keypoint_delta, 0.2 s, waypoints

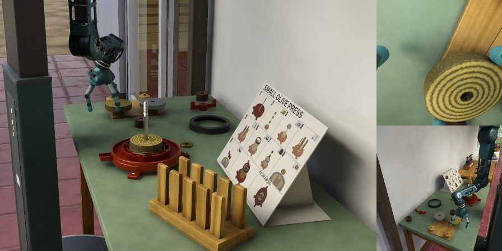R -299 672 2026, 19 98 3, 97 -19 15, 127, tips 0 -72 153, 62 36 153, -62 36 153. Base. Camera 723, 1 35 94, 100 -3 0

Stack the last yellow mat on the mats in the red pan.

R500505500508499501492502499t500508501i494497501m506497501 B500500500
